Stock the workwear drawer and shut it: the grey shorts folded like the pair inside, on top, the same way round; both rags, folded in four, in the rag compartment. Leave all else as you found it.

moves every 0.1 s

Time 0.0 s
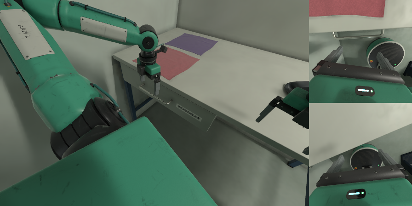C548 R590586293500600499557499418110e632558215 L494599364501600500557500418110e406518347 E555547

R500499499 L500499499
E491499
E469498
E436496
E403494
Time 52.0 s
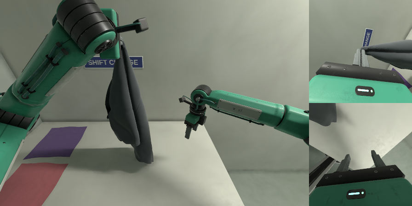C532 R545620363494600497567506574067e623567308 L470514368499521598500598479003e397559320 E500531

R482498490495506511500e500504500
R479497488494508513500e501507499
R476495488493509515500e501507499
R473493487491510517500e501507499
R470489487489511519500e502509498
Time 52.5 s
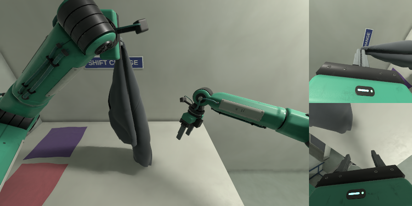C532 R533619357468594488572533561067e625569307 L470515368499521598500598479003e397559320 E500531

R469483487487513521500e502508498
R468479488485515523500e503508497
R469474490482517523500e504510496
R471468494480519524500e505510495
R473463499478520525500e505510495
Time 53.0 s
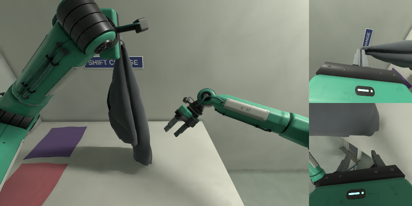C532 R516607352429567479563574523067e627573305 L470514368499521598500598479003e397559320 E500531

R477459503475521525500e504512495
R482455509472522526500e505512494
R488453516469523526500e505514493
R496454523467523526500e505514493
R504456529465523526500e506513492
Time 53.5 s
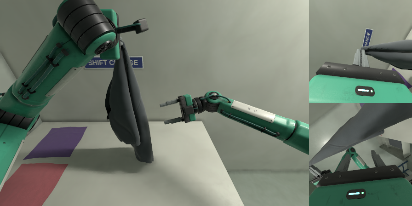C532 R508584359402518492519589458067e631579301 L470515368499520598500598480003e397559320 E500531

R512460535462523526500e506512492
R519465540460522526500e505513492
R526473543458521526500e505513492
R531481544458519526500e505511492
R533489542458518525500e504510493
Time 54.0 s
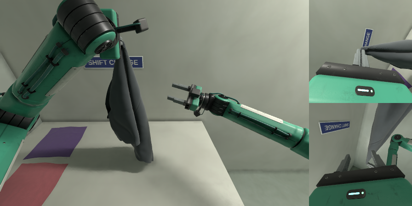C532 R519568381408482534462531413067e635583296 L470515368499521598500598479003e397559320 E500531

R535497540458517524500e504509493
R535506536458515524500e503507495
R533515530458513523500e503506495
R531523524458512522500e503508494
R530529518457511521500e503507494
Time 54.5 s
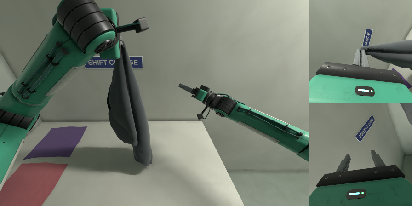C532 R537573400429490570446445437067e637587292 L470514368499521598500598479003e397559320 E500531

R528535511457510521500e504506493
R525538504457508520500e504505493
R523539497457507520500e505504492
R519538489458506519500e505504492
R515535482460505518500e505504492
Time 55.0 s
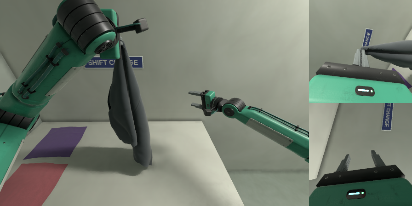C532 R551594401438526574472405510067e641589286 L470515368499521598500598479003e397559320 E500531

R510531476461503518500e504503493
R506525472463501517500e504503493
R503519469465500516500
R501513467467499516500
R499507466469497515500
